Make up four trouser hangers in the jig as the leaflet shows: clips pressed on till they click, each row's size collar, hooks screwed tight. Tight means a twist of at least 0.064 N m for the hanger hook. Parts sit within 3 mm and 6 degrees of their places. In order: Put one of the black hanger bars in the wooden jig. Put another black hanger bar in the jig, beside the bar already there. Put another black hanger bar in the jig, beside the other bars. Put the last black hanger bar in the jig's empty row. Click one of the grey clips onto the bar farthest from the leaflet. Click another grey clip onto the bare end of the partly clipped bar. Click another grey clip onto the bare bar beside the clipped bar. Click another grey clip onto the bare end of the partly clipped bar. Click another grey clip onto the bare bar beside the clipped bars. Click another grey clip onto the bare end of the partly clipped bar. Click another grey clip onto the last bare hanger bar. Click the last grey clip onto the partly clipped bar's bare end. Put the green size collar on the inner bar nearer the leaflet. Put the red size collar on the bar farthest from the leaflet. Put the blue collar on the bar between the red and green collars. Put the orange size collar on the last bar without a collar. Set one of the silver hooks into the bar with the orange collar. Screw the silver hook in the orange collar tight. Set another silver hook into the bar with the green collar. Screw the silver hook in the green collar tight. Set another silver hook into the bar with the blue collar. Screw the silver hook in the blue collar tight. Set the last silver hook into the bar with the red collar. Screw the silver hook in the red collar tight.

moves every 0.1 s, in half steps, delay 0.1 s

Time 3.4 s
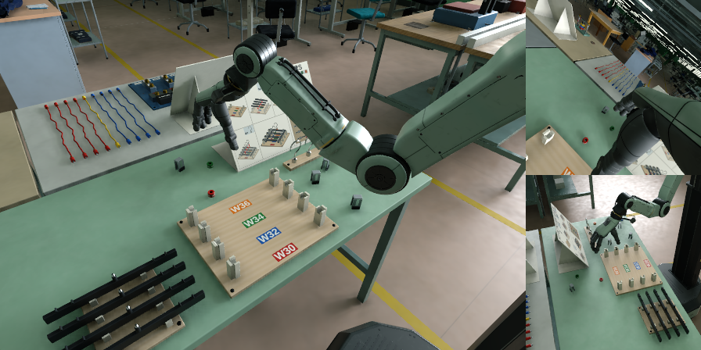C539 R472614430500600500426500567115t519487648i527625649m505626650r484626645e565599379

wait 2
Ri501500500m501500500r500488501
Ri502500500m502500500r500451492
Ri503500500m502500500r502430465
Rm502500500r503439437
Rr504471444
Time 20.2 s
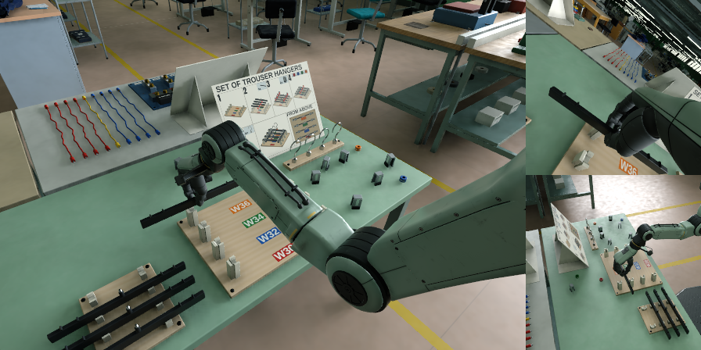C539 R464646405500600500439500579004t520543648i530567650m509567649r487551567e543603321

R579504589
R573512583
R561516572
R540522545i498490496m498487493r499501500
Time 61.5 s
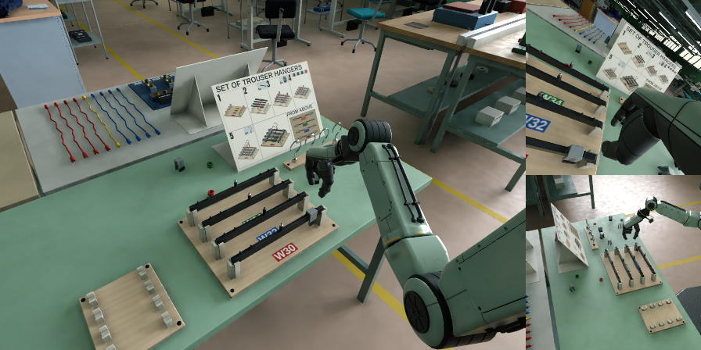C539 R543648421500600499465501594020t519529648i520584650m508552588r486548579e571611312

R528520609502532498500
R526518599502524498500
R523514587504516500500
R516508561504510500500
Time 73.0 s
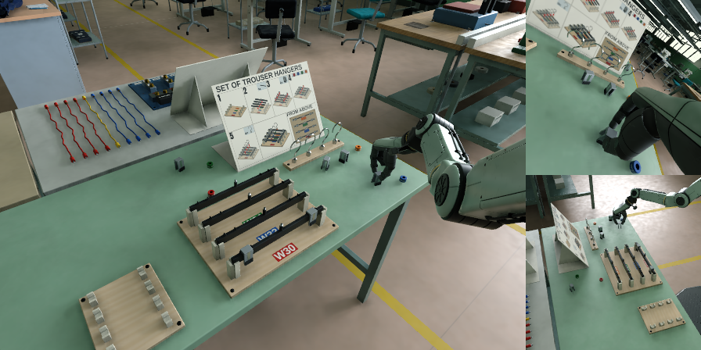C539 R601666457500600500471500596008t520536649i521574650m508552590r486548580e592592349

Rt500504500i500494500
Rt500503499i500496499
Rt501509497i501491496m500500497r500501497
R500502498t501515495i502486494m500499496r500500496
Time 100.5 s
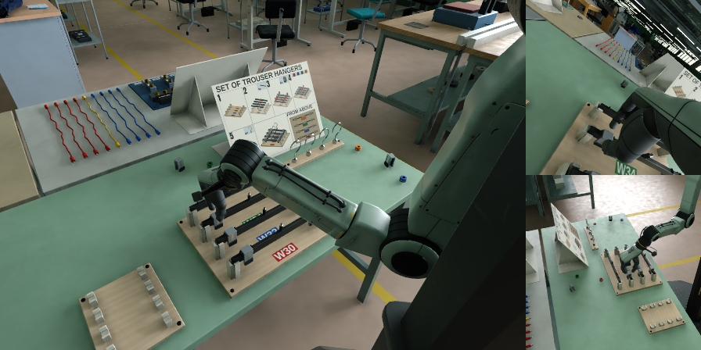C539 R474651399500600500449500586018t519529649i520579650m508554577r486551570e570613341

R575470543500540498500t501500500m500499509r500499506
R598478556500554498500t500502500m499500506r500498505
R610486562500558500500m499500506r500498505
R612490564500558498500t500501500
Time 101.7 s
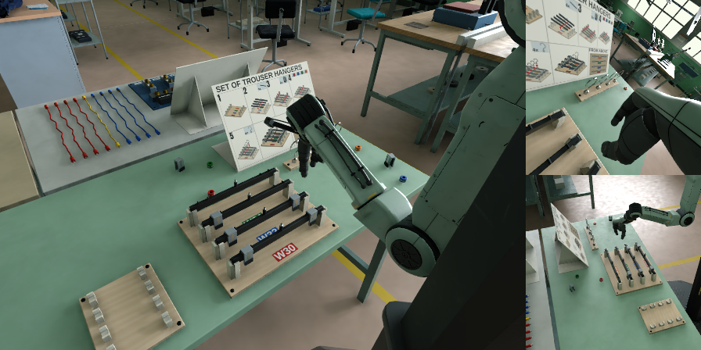C539 R544644438499600499561502579021t519528649i520584650m508552589r486548580e574614344

R614506566502546496500
R614508564500544496500
R612510564500542498500
R612510564502538498500
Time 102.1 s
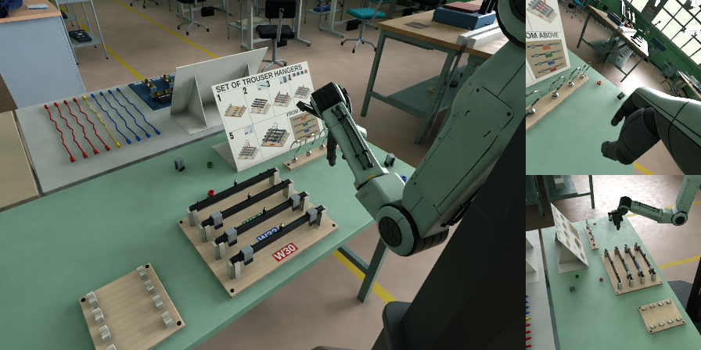C539 R569646453498600499584502554021t519528649i520584650m508552589r486548580e573612355

R614512564502536496500
R614514564502534496500
R614514564502528498500
R612516564502524498500
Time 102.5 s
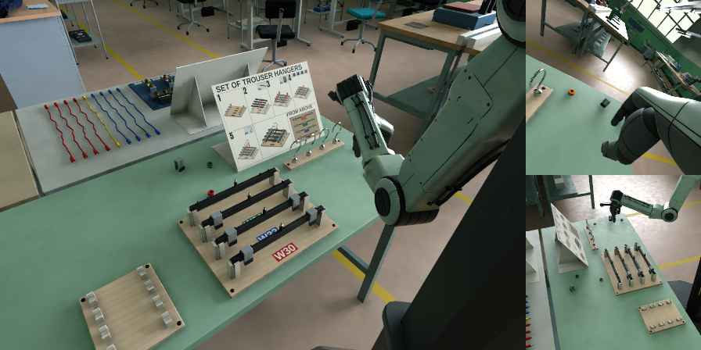C539 R591649465499600499594501534021t519528649i520584650m508552589r486548580e574610365

R606518560502520498500
R596518553502514498500
R573514541
R547510526500502498500
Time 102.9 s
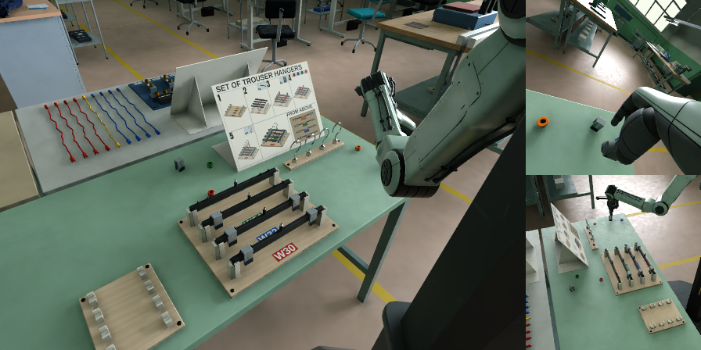C539 R613653477499600499598502522021t519528649i520584650m508552589r486548580e580605380

R522506511
R506500504502500498500
hold
hold
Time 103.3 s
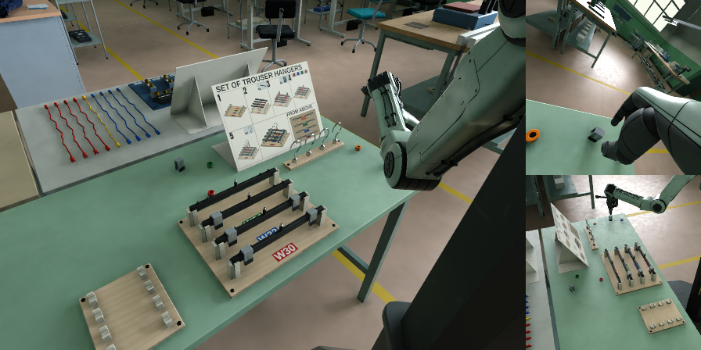C539 R617654479499600499598501521021t519528649i520584650m508552589r486548580e582603384

hold
R510520512t500503500i500497500
R519538521502500498500t500505500i500495500
R515550517
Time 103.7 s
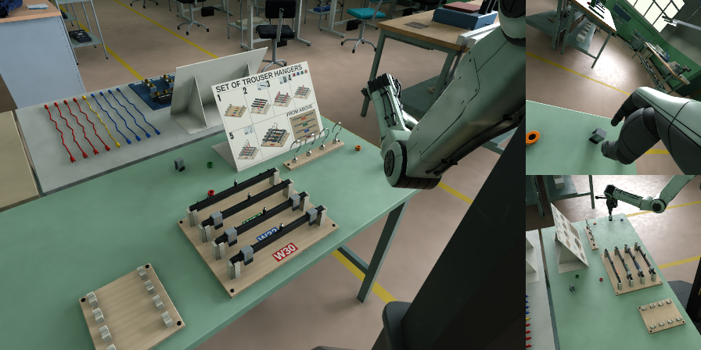C539 R619657481500600500598500521019t519530649i520583650m508552589r486548580e582602384

R508552508t500504500i501495500
R502542502t500504500i501495500
R500528500i501495500
R500512500t500504500i500495500
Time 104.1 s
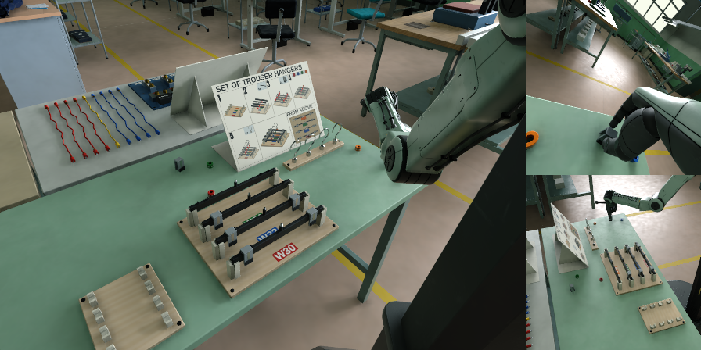C539 R620667483500600500598500521011t520535649i521577650m508552589r486548580e583601387

Rt500504500i500495500
R500500500t500504500i500495500
Rt500499500i500499500
Rt500505498i501494498m500500499r500500499
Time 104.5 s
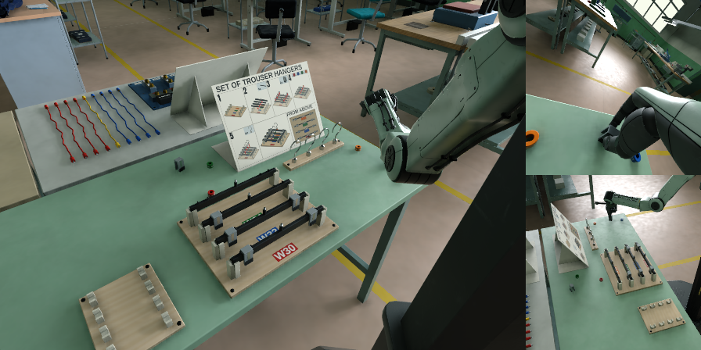C539 R620668483500600501598499521006t520538649i521573651m508552590r486548580e583601387

Rt501511496i502489496m500500496r500500496
Rt501516495i502486495
Rm500500496r500500496
Rt502514496m500500496r500500497
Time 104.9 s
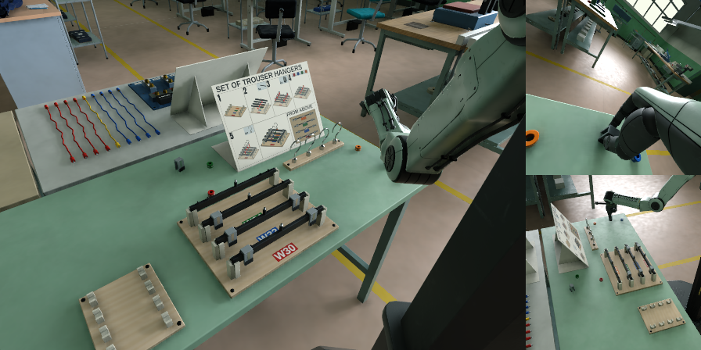C539 R620668483500600501598500521004t519539648i521571650m508552586r486548576e583601387

Rr500500497
Rm500500496r500501497
Rm500500496r500501497
R500496500
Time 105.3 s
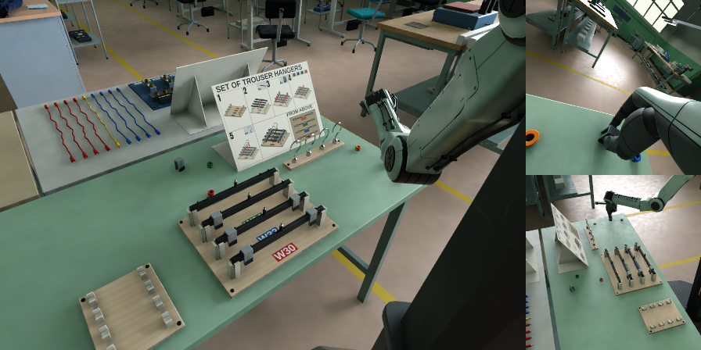C539 R620668483500600501598500521004t519539648i521571650m508553582r486549572e583601387

R500478500m500500496r500501497
R494458498500498500500
R468452495500486500500
R438456492498472500500m500501498r500501498
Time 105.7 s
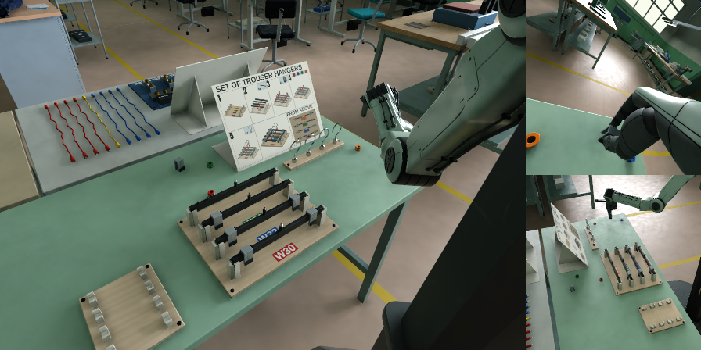C539 R619661483500600501597499523004t519539648i521571650m508553577r486550569e583602386

R410460487498458500500
R389464480500448500500
R381470472500444500500
R381472468500440502500
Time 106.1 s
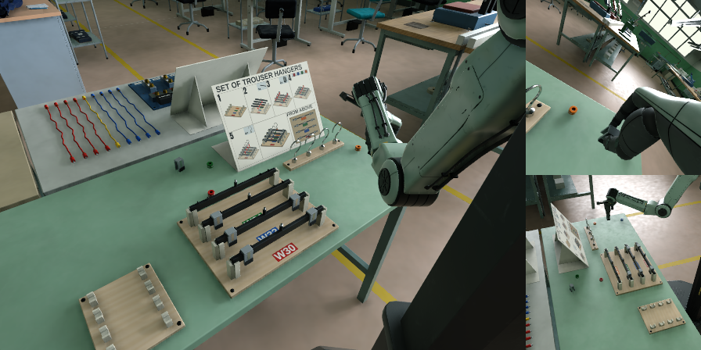C539 R598653479501600501584499554005t519539648i521571650m508554576r486551568e578607375

R383474464500440502500
R383478460498440502500
R384480454498440502500
R386480448500440502500
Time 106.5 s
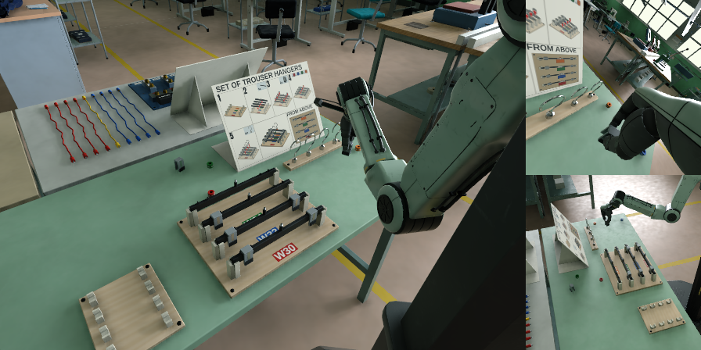C539 R572647471501600500551499586005t519539648i521571650m508554576r486551567e575611362

R388482442500438502500
R392484436498438502500
R396486432498440504500
R398488428498440504500
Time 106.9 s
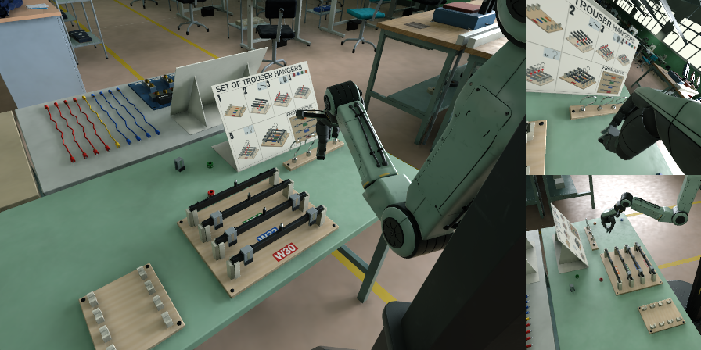C539 R548643457501600501507499600005t519539648i521571650m508554576r486551567e575613350

R401492422498440502500
R403494418498440502500
R413500421498444504500
R427508427498450504500
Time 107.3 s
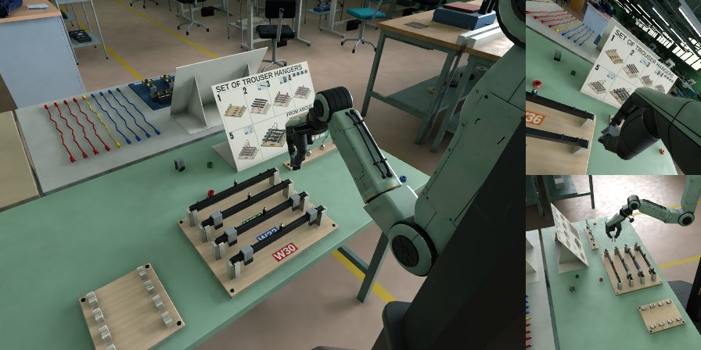C539 R526641440501600501463500593005t519539648i521571650m508554576r486551567e577614342

R450518450498466502500
R473522473498484502500
R490516490498494502500
hold
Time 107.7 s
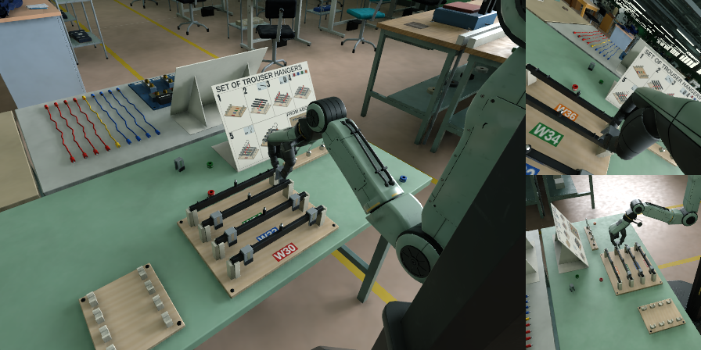C539 R517644431500600500444500583005t519539648i521571650m508554576r486551567e578614338

R500502500
R500500500500500502500
R500500500
hold
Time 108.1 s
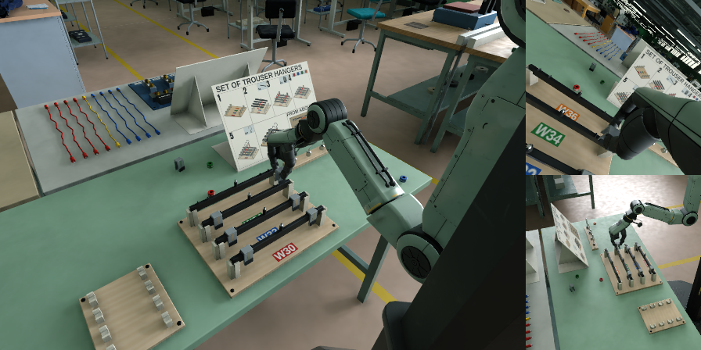C539 R517645431499600500444499583005t519539648i521571650m508554576r486551567e579614337

hold
R498520498500498498500
R494540496500496498500
R496546498
R498544500500498500500
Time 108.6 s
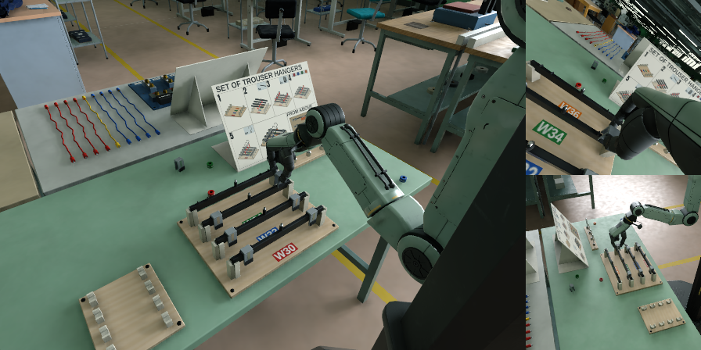C539 R516649430500600500443500582005t519539648i521571650m508554576r486551567e579614337

R500532500
R500520500
R500514500
R500514498
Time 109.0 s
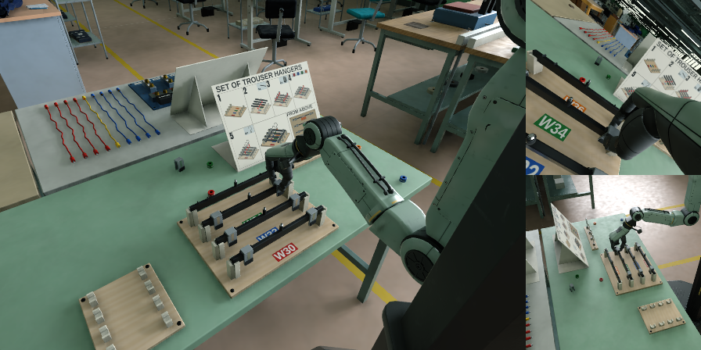C539 R516657431500600500442500581005t519539648i521571650m508554576r486551567e580614336

hold
R500506498t503514496r500501500
hold
hold
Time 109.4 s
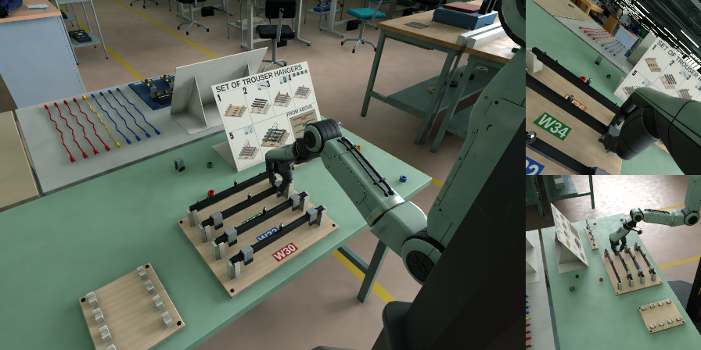C539 R516658431500600500442500582005t519539648i521571650m508554576r486552567e580614335

Rt502511497i501491497
R498502498t501504499i501497499
Rt500499500i500501500
hold
R500500500t500499500
R500494500i500501500
R500474500t500497500i499503500
R502448500t501492500i499509500m500499503r500498503
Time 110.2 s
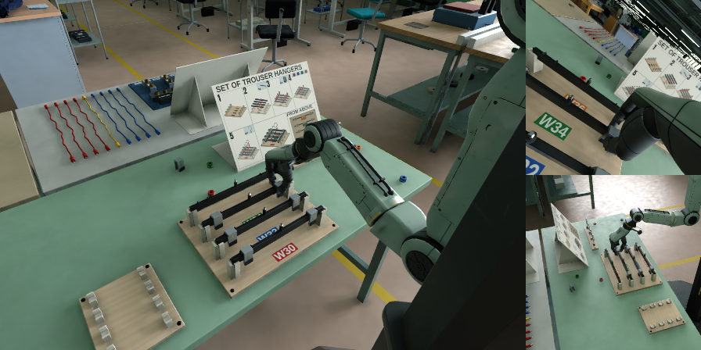C539 R516657430500600500442500581008t519537648i521574650m508554576r486552567e580614335

R512420504500496500500t501491500i499509500m500500505r500497507
R524400511500490500500t500494500m500497507r500497508
R547398518498482500500m500499508r500498508
R569408524498476498500m500500505
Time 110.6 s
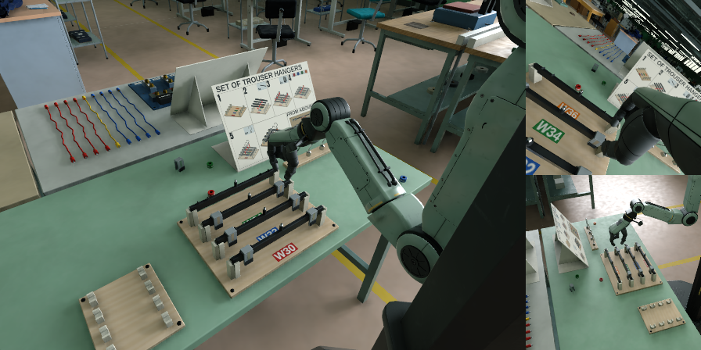C539 R519641431500600501439499579020t520529648i520583650m508553581r486549574e578614338

R583420531498474498500m500501505r500500504
R589426533498472500500
R589430533498476500500m500500503
R583434531498482498500m500501502
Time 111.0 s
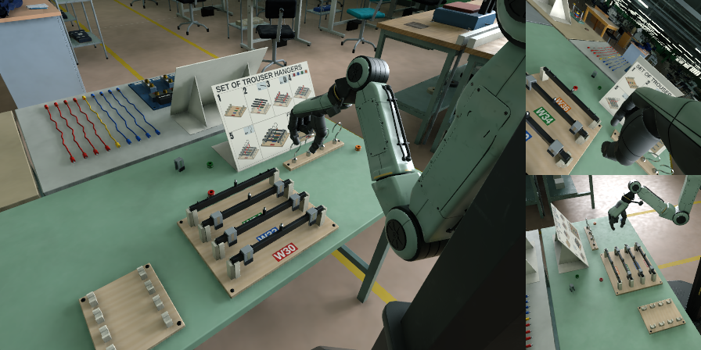C539 R536623437499600501425499566021t519528648i520584650m508552587r486548579e576613351

R563446524498488498500
R541462515
R520480507
R506494502500500498500
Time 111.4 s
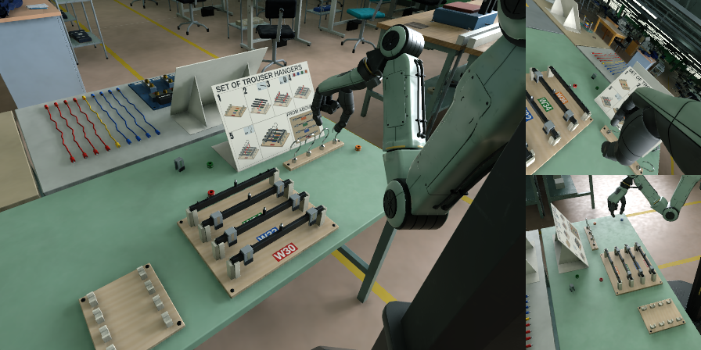C539 R550611442499600500419499559021t519528648i520584650m508553589r486548580e578610364

hold
hold
hold
B506500497
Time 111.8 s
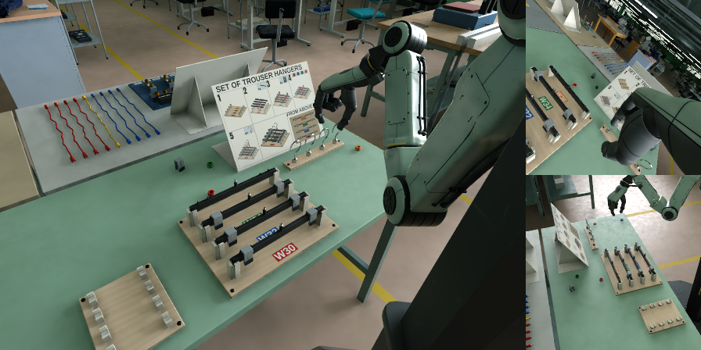C539 R550610443500600500419500559021t519528648i520584650m508553589r486548580e579610365

B516500493
B526500488
B535499483
B544499478
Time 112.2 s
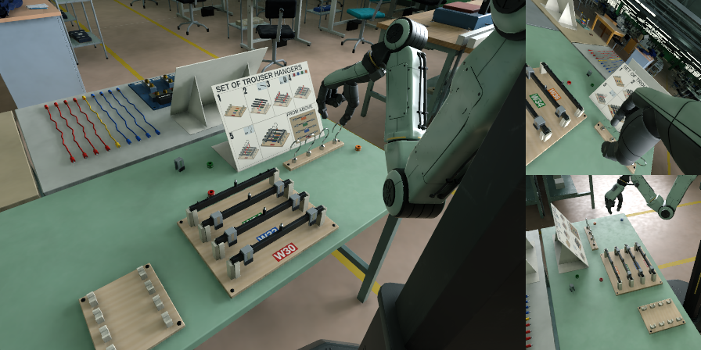C539 R554610451500600501421500561021t519528648i520584650m508553589r486548580e580610371

B551499477
R502500502 B555499476
B556499474
B556498473
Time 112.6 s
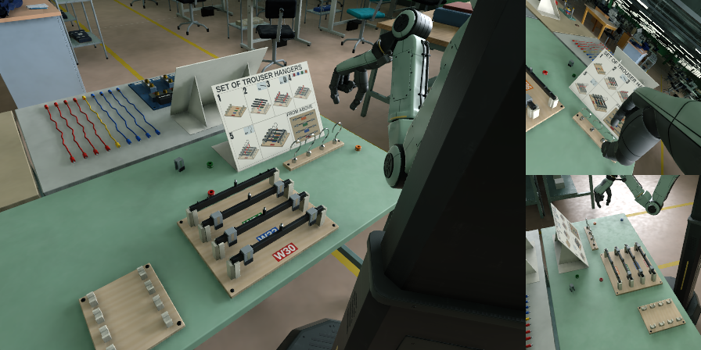C539 R567610476500600500425500566021t519528648i520584650m508553589r486548580e587610392

B554498474
B550499479
B544499482
R498498496 B536499484
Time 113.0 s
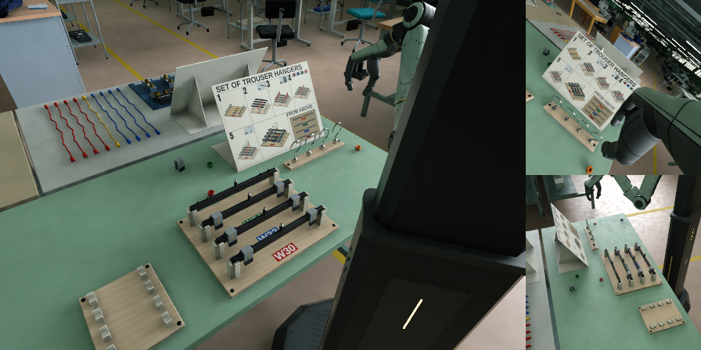C539 R583610499500600500430500572021t519528648i520584650m508553589r486548580e596610415

B526500488
B515500494
B505500499
B500500509
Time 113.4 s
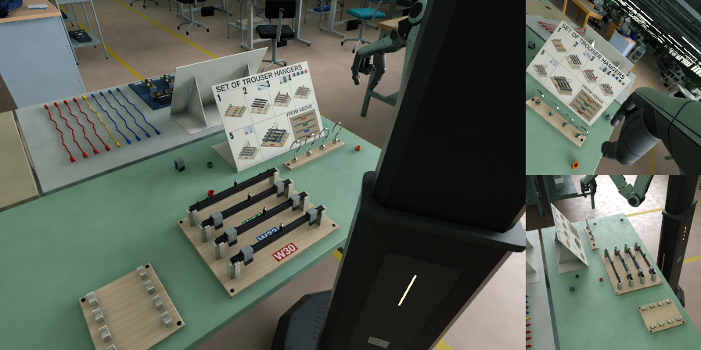C539 R590610509500600500433500574021t519528648i520584650m508553589r486548580e601610427

B500500522
R498500500 B500500535
R498502504 B500500545
B500500552
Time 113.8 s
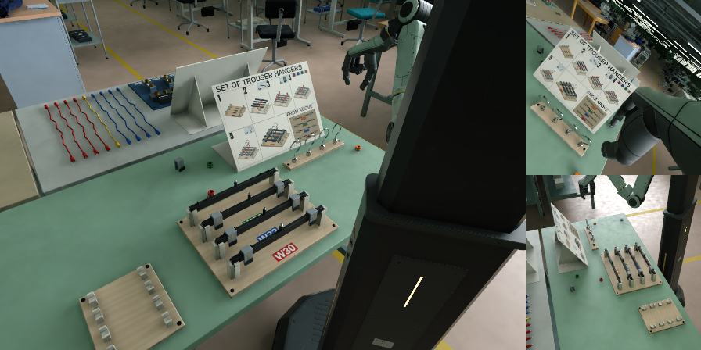C539 R579610508500600500427500568021t519528648i520584650m508553589r486548580e598610427

B500500555
R498498498 B500500555
B500500550
B500500543
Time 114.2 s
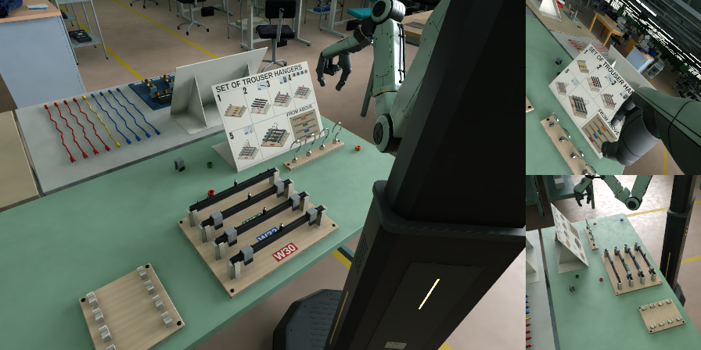C539 R558610504500600500417500555021t519528648i520584650m508553589r486548580e590610428

B500500533
R502500500 B500500520
hold
R504500500
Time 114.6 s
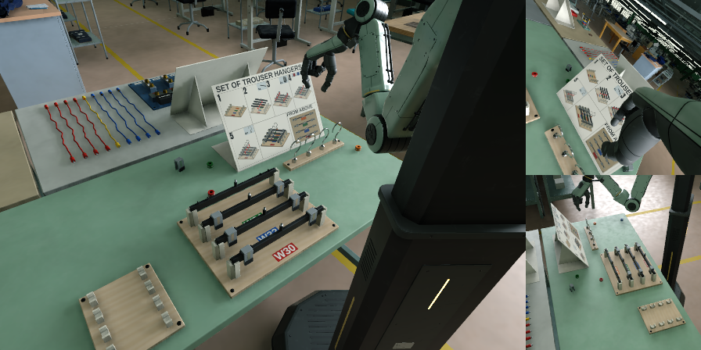C539 R547610501500600500412500548021t519528648i520584650m508553589r486548580e585610428

hold
hold
hold
hold
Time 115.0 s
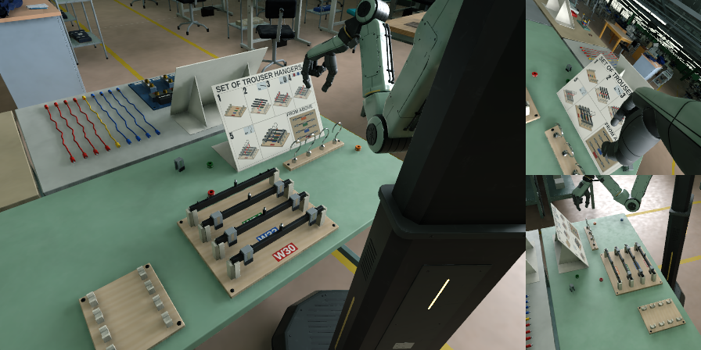C539 R548610501500600500412500548021t519528648i520584650m508553589r486548580e585610428

R500502500
R500510500e500510500
R500524500e500526500
R500540500e500538498
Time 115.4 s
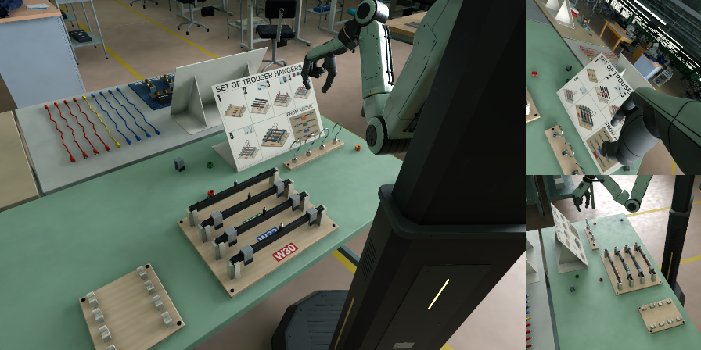C539 R548612501500600500412500548021t519528648i520584650m508553589r486548580e586611427

R500550500e500542494
R500548500e500542494
R500540500e500540500
R500538500e500540502
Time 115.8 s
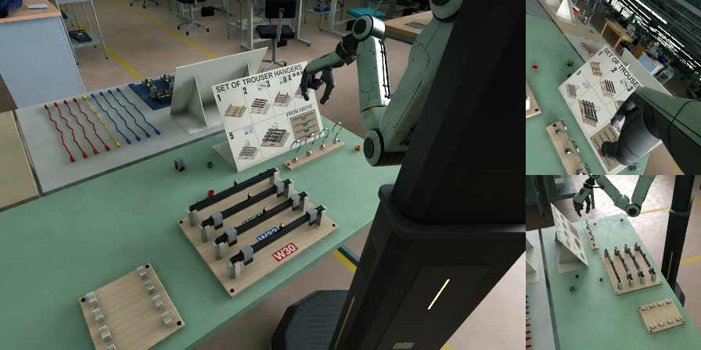C539 R548622501500600500412500548021t519528648i520584650m508553589r486548580e586620426

R500540500e500540500
R500540500e500540500
R500540500e500540500
R500534500e500538504
